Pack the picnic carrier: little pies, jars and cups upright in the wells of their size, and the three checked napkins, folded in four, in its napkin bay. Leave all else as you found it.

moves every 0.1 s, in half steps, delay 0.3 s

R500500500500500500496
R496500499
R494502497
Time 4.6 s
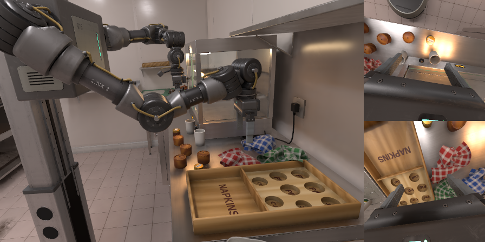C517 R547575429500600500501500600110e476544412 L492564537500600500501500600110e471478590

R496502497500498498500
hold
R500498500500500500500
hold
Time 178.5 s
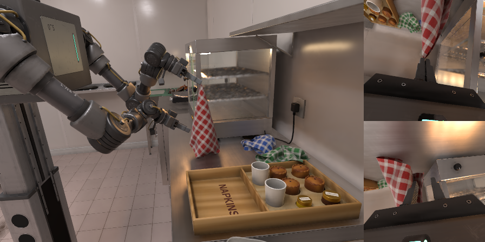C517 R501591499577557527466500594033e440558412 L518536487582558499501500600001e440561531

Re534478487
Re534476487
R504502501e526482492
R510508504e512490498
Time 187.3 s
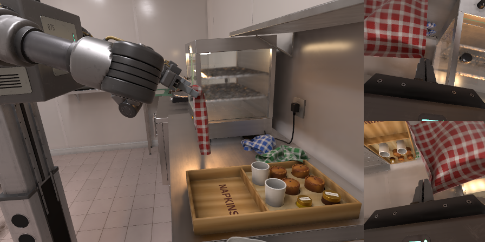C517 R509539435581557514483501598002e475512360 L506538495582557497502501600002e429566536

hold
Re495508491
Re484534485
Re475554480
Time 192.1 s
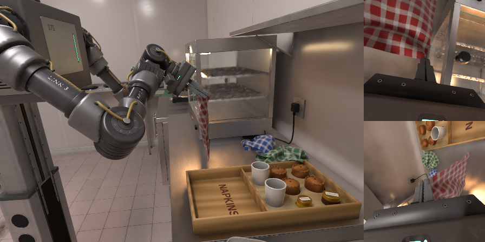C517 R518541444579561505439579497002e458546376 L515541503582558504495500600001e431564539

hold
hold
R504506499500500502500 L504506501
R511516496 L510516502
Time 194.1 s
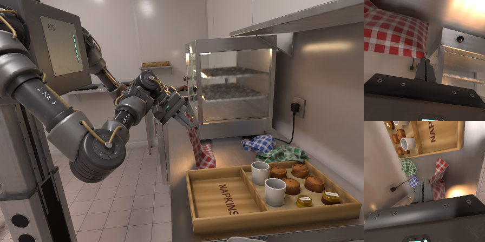C517 R502570440567574503426567496002e446557369 L499569502575566504495501600001e417563558

R454540497498500512500 L454540497499500506500
R454538497500498512500 L454538497501500508500
R454538497500500512500 L454540497501500508500
R456536497498500510500 L456538497499500508500
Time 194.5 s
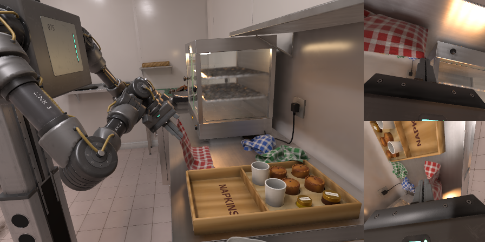C517 R492578440562579503422562496002e441560367 L489577502572570504495500600001e415560565

R464530496498500510500 L464530498499500506500
R474522498499500508500 L474524498
R486512500 L486512500500500502500
hold
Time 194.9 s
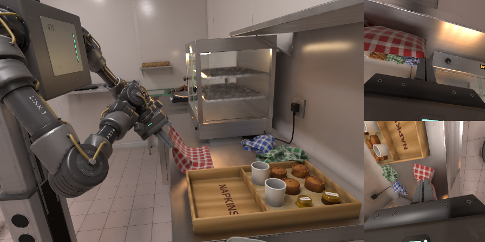C517 R484585439556583503417556495002e436564366 L481584502568573503495500600001e414557569

hold
hold
hold
hold
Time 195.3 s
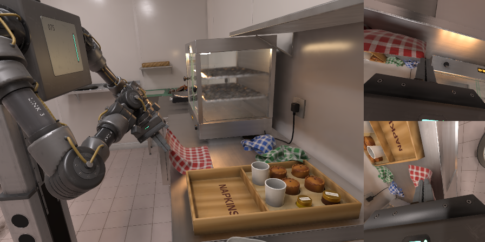C517 R481588439553585502416553495002e433565366 L477587501567574503495501600001e414556570

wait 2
L500500500
hold
R498500500 L500502500
R492506499 L494508499502500502500
R486514498502500502500 L486514498
R479524495 L476522498500500502500
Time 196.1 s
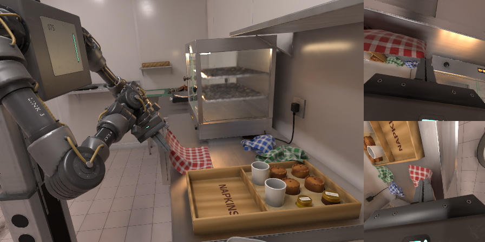C517 R481588439553585502416553495002e433565366 L478587501567574503495501600001e413556570

R470530495499500504500 L472528500500500502500
R468532495499500504500 L468532499499500504500
R468532495499500506500 L468532499501500504500
R470528495 L468530499501500504500
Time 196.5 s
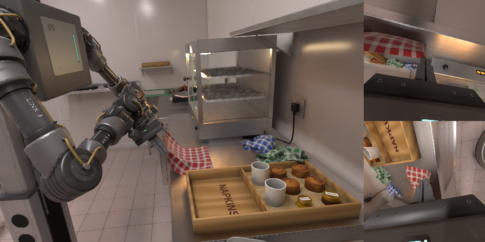C517 R477591438553585503415553496002e432566364 L474591501566575503495500600001e415556570

R472526496499500504500 L470528499499500504500
R476520496 L472524500499500504500
R476520496499500504500 L472522500499500504500
R478518497499498504500 L470520497501500504500
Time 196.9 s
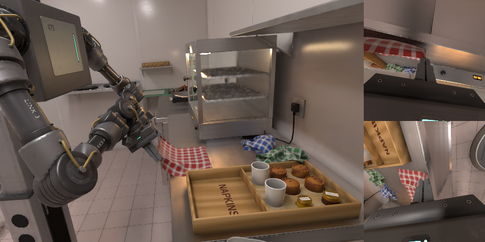C517 R471598438550586502414550495002e430566362 L468597501564577503495500600001e418554570

R478518497 L474518498501500504500
R481514495500500502500 L476516498
R486510496 L484512499500500502500
L492506501
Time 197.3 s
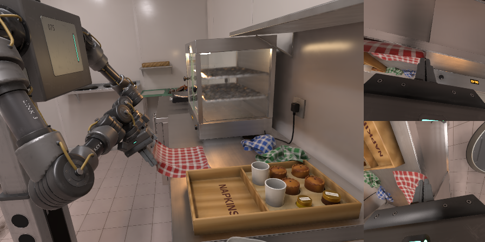C517 R467602437548588503413548495002e428567360 L462601500562578503495500600001e420554570

R498502500500500502500
hold
hold
hold
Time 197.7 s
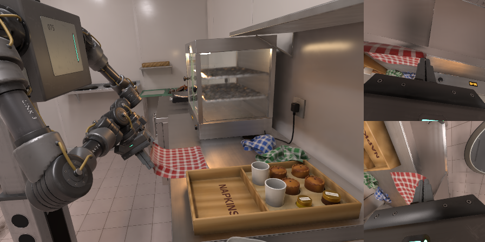C517 R464604437548588502412548495002e428566359 L459603500562579503495500600001e420554569

hold
hold
hold
L500500502
hold
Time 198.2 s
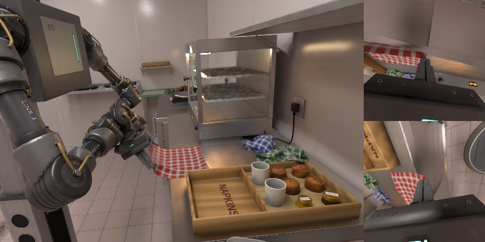C517 R464604437547588502412547495002e427567359 L459603500561579503495500600001e420554569

R504496499 L506496503
R512486500 L516488502
R524474502500500502500 L530476503
R536464502e495508519 L544466503
R544458501500500502500e500506526 L556458505
R550458502500500502500 L560458505
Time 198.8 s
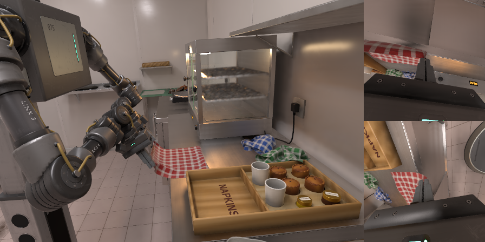C517 R466602437547588502412547495002e427567360 L461601500561579503495500600001e419554570

R556466503499500504500 L566462504502500500500
R562476504499500508500 L572470505504500503500
R566486502500500510500 L574480508506500503500
R568494503500502512500 L571492509506498503500
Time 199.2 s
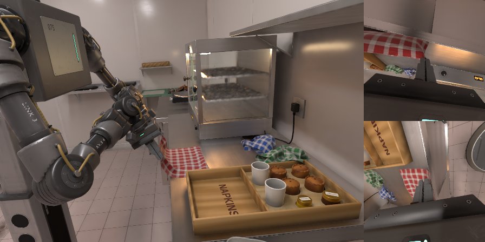C517 R475594437545589503411545495002e426569366 L472594501561579503495500600001e409558569

R566504502498500512500 L567502509506498503500
R564514504498500512500 L564512508507498505500
R558522503498500512500 L556520507507500507500
R554524502498500512500 L552524506507500507500
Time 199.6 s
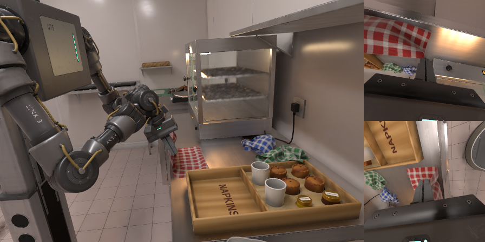C517 R489592438538593502408538495002e425571378 L486591501558581505495497600001e403569554

R553528500500500512500 L548528505507500505500
R550530502500502512500 L547530507507498505500
R544532503498502512500 L543532507507498505500
R538532502498500510500 L540532506507498505500
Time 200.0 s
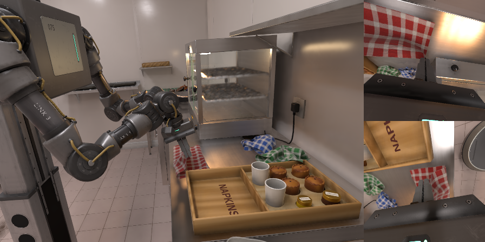C517 R500596439529596502404529494002e428570390 L497596502554584509495493600001e407572543

R531532499498500510500 L534532505507500505500
R527530498498500510500 L532532505505500507500
R524530500499500508500 L528532504505500505500
R522530499499500508500 L526530504505498505500
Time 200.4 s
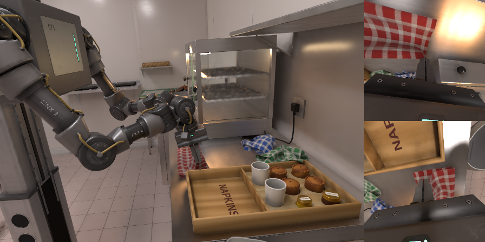C517 R509603439520598501402520495002e432567399 L506603502551585513495488599001e415571541

R520528501499500506500 L523528506
R518526501499500504500 L519528505504500503500
R514524500499500504500 L515526504504500503500
R510518500 L512518504
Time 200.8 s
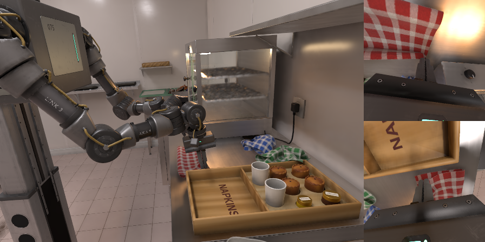C517 R513610439513599501401513494002e436563405 L511609502547587516495485599001e421569538

R507512497 L508512503
L504506503
hold
hold
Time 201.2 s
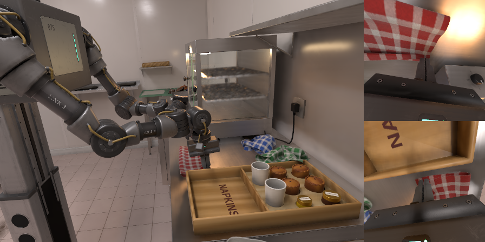C517 R516614440511599501401511494002e439560407 L514614503546587517495483598001e424568537

hold
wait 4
R506502499 L508500503506500491500
R510502500 L514500504509502483500
L513500506508502487500
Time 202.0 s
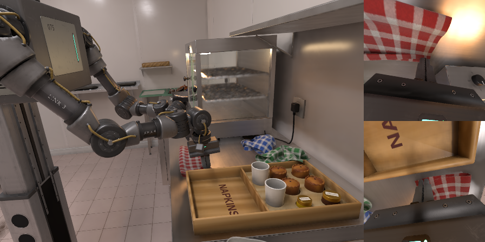C517 R516615440511599501401511494002e439560407 L514614503546587517495483598001e424568537

hold
hold
hold
R500502498
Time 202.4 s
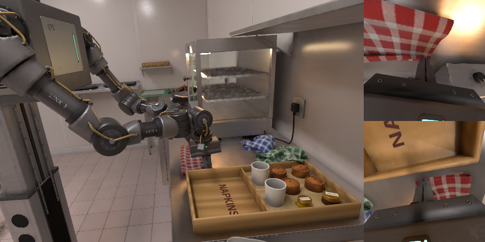C517 R517615440511599501401511494002e440559408 L516614503553582520495480598001e428565542

R502502498500500500532 L501502504500500500521
hold
hold
hold
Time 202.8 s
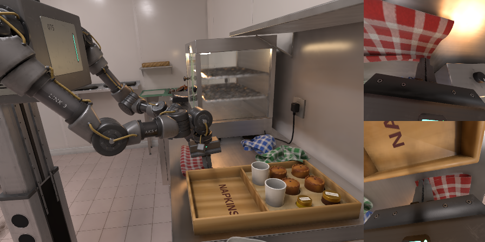C517 R517615440511599501401511494002e440559408 L516614503553582520495480598001e428565543

R500500500
hold
hold
hold
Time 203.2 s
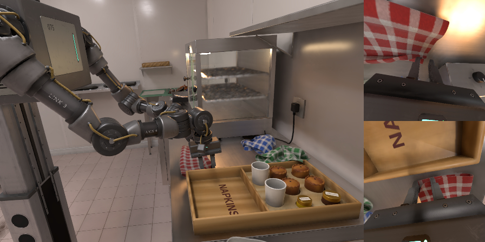C517 R517615440511599501401511494034e440559408 L516614503553582520495480598022e428565543

hold
R502490500 L498494500500500500503
R504480501501500496505 L496484499500500500507
R504468499501500492500 L496470499
R503460494500500490505 L490460500500500500509
R501450484500502486500 L477454506496500499500
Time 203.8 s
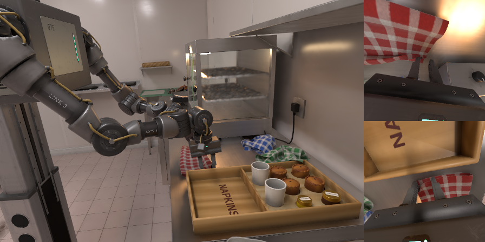C517 R517614440512599501401512494034e440559408 L516613503553582520495480598022e428565543

R496446475501502482503 L463452514490500500506
R491444464501500478500 L452450523484500499500
R490444460501498478503 L445450528482500497506
R490446458501500478500 L442450531482500497500
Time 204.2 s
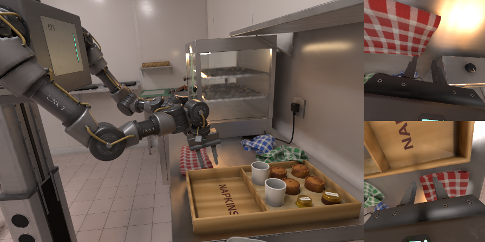C517 R518606439519598501402519495043e439561404 L513606504553582519495481598035e425566544

R490448460501500480500 L447454530484500499503
R493458467501500484500 L456464525488498500500
R496470475502500488500 L469474519492498499500
R500484488501500494500 L484486512496500499500
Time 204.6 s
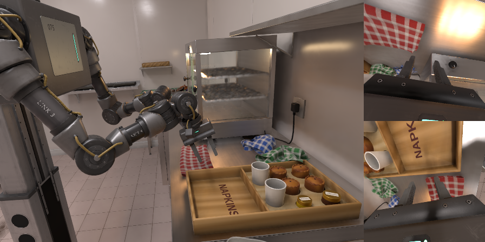C517 R516593430536593502407536495049e433567393 L501595510554584507495495600050e407575536

hold
hold
hold
hold
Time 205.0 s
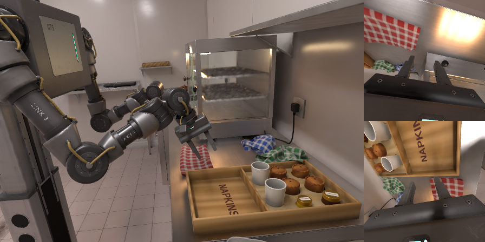C517 R515588425542591503410542495049e431568387 L496590513554584502495500600050e397579518

hold
hold
hold
hold
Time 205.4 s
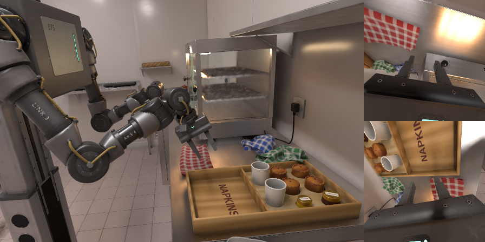C517 R515588426542591502410542495049e431568387 L496590513554584503495500600050e397579519

hold
B500500504
B500500517
L498500502 B500500536
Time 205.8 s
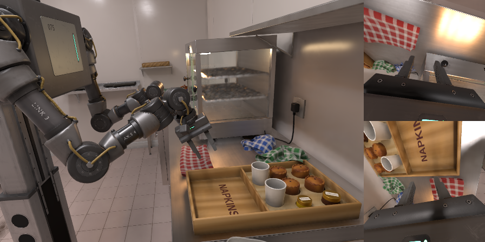C517 R515588426542591502410542495049e431568387 L496590513554584503495500600050e397579519

R499500504 B500500550
R498500508 L499500506 B500500554
B500500548
B500500533
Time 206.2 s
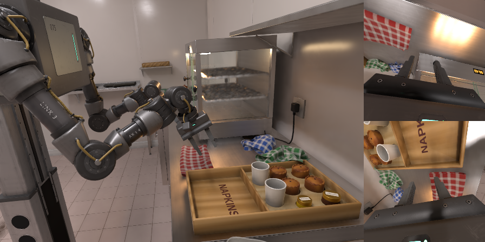C517 R517588436542591506410542489049e434568390 L491590522554584507488500599050e393579520

R501500492 B500500515
L503498492
L502500494
hold
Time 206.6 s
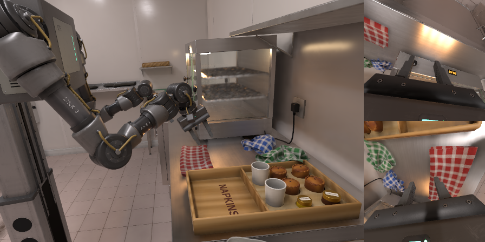C517 R517588455541591510412542477049e442568400 L480590538553584513476500597050e383579522

hold
hold
hold
hold
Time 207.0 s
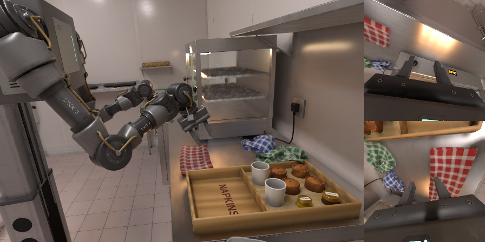C517 R517588455541591511412542477049e442568400 L481590537553584513476500597050e382579523

R498502499502508501500
R497502503506516502503
R496504505509526503500
R493506506511532504500
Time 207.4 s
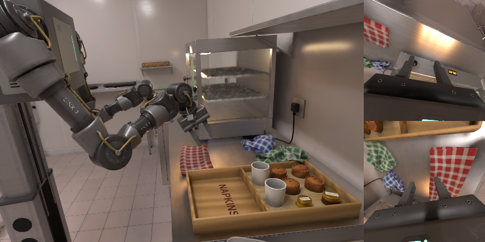C517 R517588455541591511412542477049e442568400 L480590537553584513476500597050e383579523

R494506504512536502500
R493506506512536502500
R493508506513536505500
R492508505513536505500
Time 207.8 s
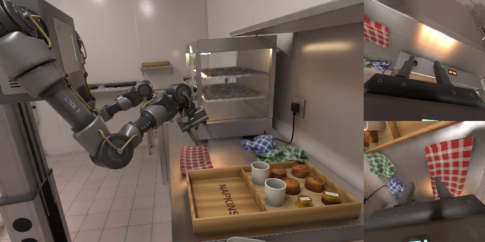C517 R516589456541591509409541498052e443568399 L480590537553584513476500597050e383579523

R493506506511538504500
R493506506511536504500
R493506506514536503500
R492508505514536503500
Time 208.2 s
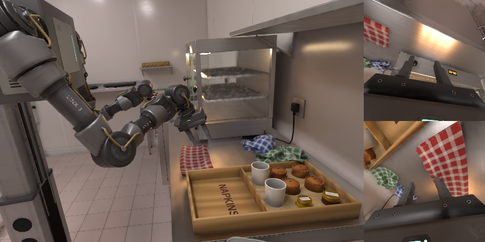C517 R514591457540591506411538526052e445567399 L481590537552584513476500597050e383579523

R492508505511536504500
R492506505511536504500
R493506506513536505500
R493506506513536505503
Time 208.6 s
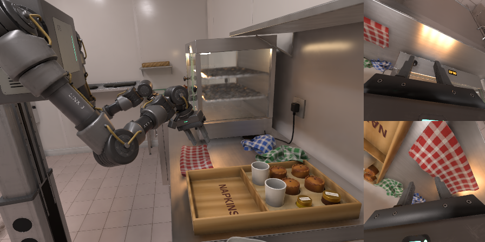C517 R513592458540592504421532551052e447566399 L481590537552584513476500597050e383579523

R493508506511536504500
R493508506511536504500
R493508506514538503500
R493506506514538503500
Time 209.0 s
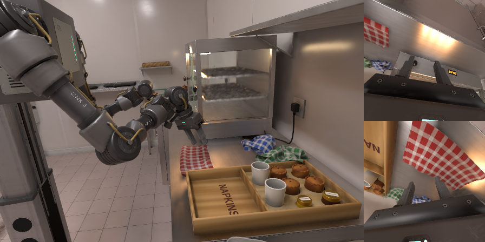C517 R512593459537593502436524573052e449565400 L481590537552584513476500597050e383579523

R494506504511536504500
R494506504511536504500
R493508506511536504500
R493508506513536505500
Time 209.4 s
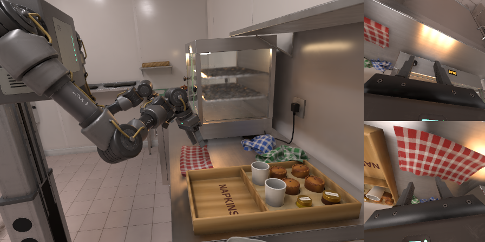C517 R510595461535594501458515589055e450564402 L480590537552584513476500597050e383579523

R495506507513536505500
R495506507512534502500
R497504503506522500500
R500502500502508501500e492506499
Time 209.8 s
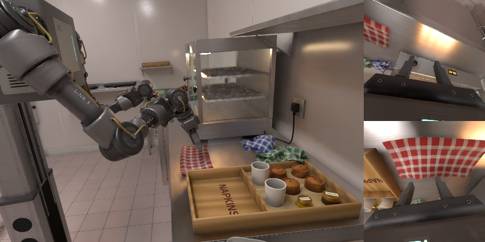C517 R509597462532595500482506598055e450563404 L481590537552584513476500597050e383579523

Re484510496
R500500500
Re482512496
hold
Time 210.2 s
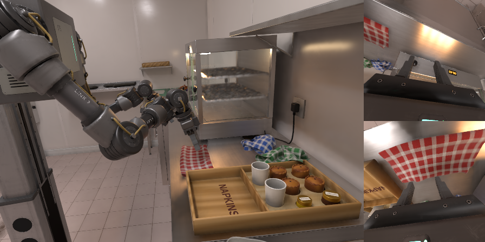C517 R509597463531595500495502600055e450563405 L481590537552584513476500597050e383579523

R497506503501502503500e481510506
R494520517502508511500e480504531
R489538530504510518500e481498553
R490552539504508525500
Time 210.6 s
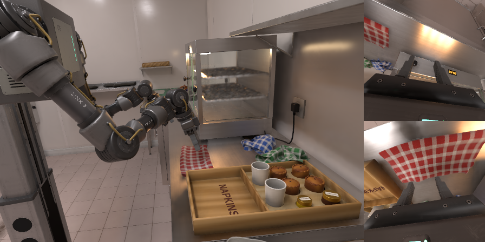C517 R509598463531595500495502600055e447565404 L480590537552584513476500597050e383579523

R494558534502502524500
R496554522
R499548508
R500532500
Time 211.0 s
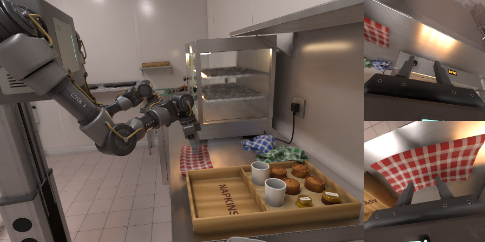C517 R507606469517598500501500600055e443565414 L480590537553584513476500597050e382579523

R499520497
R500512500500500500500
R499510502
hold
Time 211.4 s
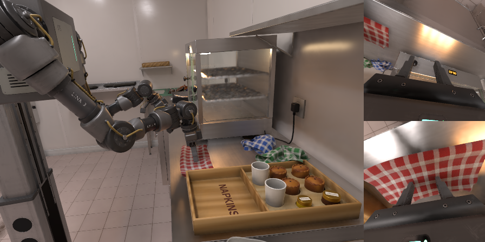C517 R507614471514599500500500600055e442564420 L481590537552584513476500597050e382579523

hold
hold
R501502498500500500495
hold
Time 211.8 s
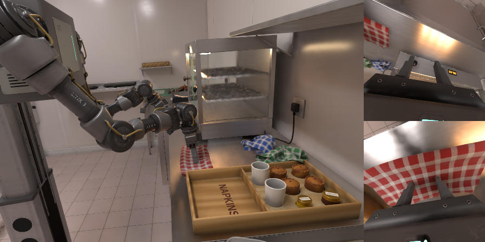C517 R507616471514599500500500600055e441564420 L480590537553584513476500597050e382579523

hold
R500502500500500500497
hold
hold
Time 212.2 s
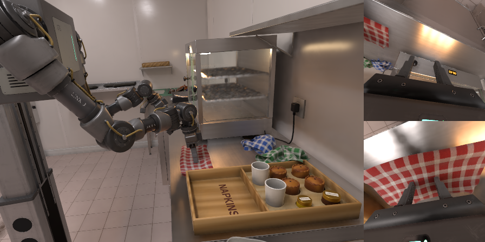C517 R507616471514599500500500600050e441564420 L480590537553584513476500597050e382579523

R500502500500500500495
hold
hold
hold
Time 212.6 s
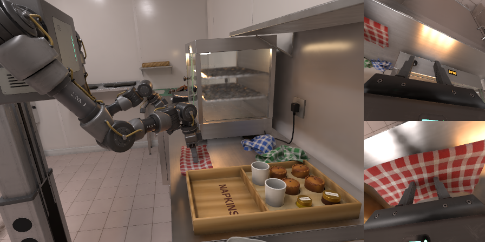C517 R507616471514599500500500600047e441564420 L480590537553584513476500597050e382579523

R501502498500500500493
hold
hold
R498502499
hold
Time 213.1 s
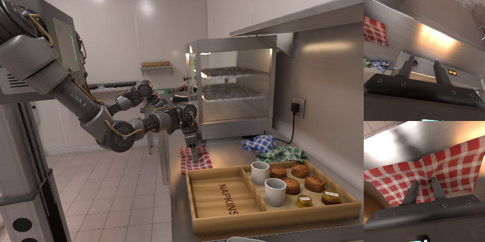C517 R507616471514599500500500600035e441564420 L480590537553584513476500597050e382579523

hold
hold
hold
hold
